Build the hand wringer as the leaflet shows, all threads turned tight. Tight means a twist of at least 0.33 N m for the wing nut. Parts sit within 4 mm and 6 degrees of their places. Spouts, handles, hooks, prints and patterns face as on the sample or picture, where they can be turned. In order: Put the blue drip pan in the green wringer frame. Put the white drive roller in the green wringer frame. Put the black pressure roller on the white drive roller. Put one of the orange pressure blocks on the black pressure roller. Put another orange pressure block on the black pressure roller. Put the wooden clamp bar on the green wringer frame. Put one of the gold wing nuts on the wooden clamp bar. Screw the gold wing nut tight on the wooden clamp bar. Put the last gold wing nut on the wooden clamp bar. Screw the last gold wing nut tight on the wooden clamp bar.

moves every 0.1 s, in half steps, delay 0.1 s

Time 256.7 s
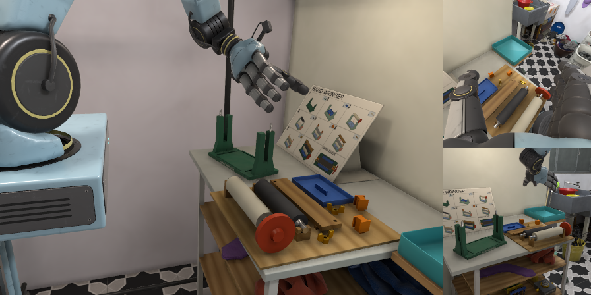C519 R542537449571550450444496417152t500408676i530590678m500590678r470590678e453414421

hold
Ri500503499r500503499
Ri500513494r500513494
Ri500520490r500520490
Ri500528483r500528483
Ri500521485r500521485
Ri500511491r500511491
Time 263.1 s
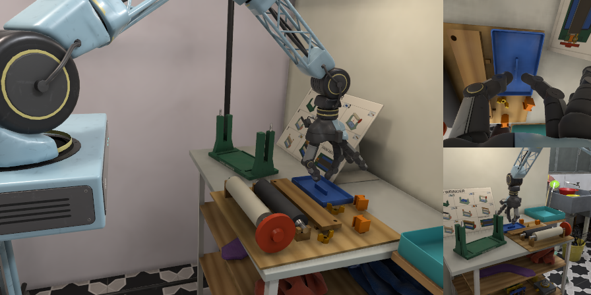C519 R581606480507600502594492532016t500479676i530625657m500518678r470625657e491464455

R500534500
R500518500
R499506498
R499502498
hold
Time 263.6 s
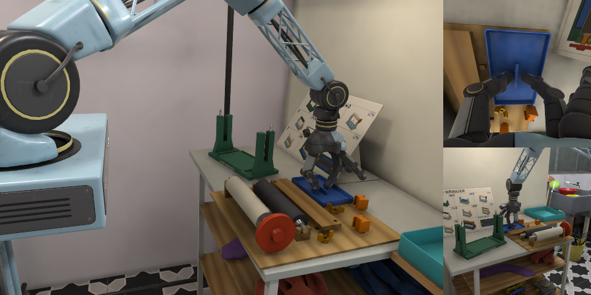C519 R581612480507600502595492531016t500479676i530625657m500518678r470625657e493466456

Rt500502500m500498500
Rt500505500m500495500
Rm500495500
Rt500505500m500495500
Rt500505500m500495500
Rt500505500m500495500
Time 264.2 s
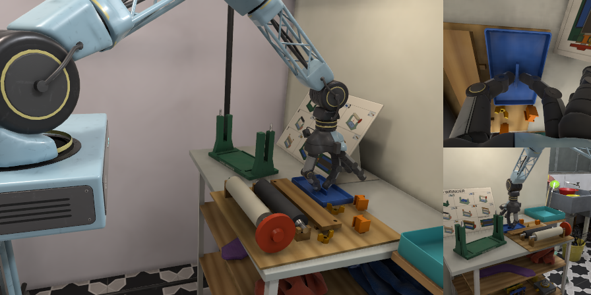C519 R582612480507600502595492531006t500484676i530625657m500513678r470625657e493466456

Rt500501500m500499500
Rt500511495i500497503m500482491r500497503
Rt500521489i500493506m500466480r500493506
Rt500530483i500493506m500456470r500493506
Rt500529483i500492506r500492506
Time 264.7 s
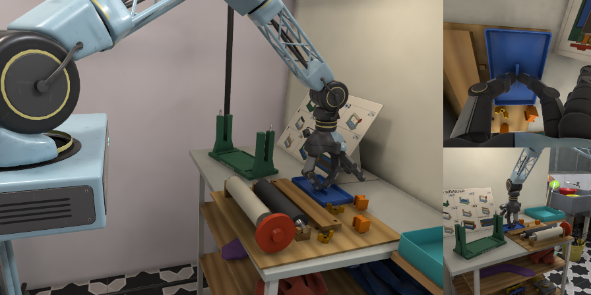C519 R582612480507600502595492531000t500487675i530619662m500510677r470619662e493467456

Rt500529483i500492506r500492506
Ri500492506r500492506
Ri500492505r500492505
Ri500492505r500492505
Ri500492505r500492505
